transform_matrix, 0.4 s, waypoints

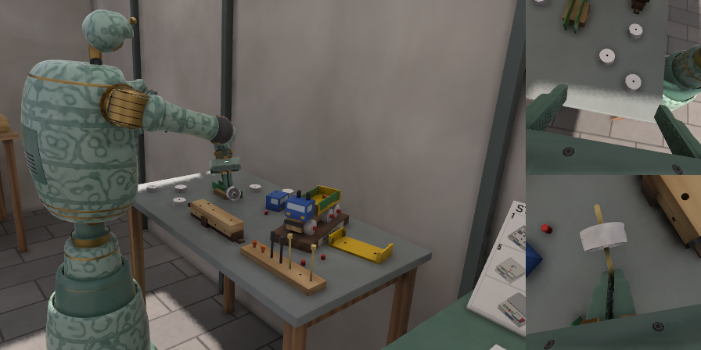R 491 -115 69, -12 -46 -88, -96 27 -1, 5. L 398 323 225, 0 -64 -77, -100 0 -1, 110. Base. Camera -445 -1438 658, 61 73 -31, 78 -63 4
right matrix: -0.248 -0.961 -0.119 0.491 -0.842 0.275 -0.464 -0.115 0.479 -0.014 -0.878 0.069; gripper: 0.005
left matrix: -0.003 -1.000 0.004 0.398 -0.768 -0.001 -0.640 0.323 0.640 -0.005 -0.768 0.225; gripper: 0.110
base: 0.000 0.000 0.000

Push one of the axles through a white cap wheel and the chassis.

right matrix: -0.620 -0.708 -0.339 0.471 -0.620 0.707 -0.341 -0.180 0.480 -0.001 -0.877 0.088; gripper: 0.000
left matrix: -0.002 -1.000 0.004 0.399 -0.769 -0.001 -0.640 0.322 0.640 -0.005 -0.769 0.225
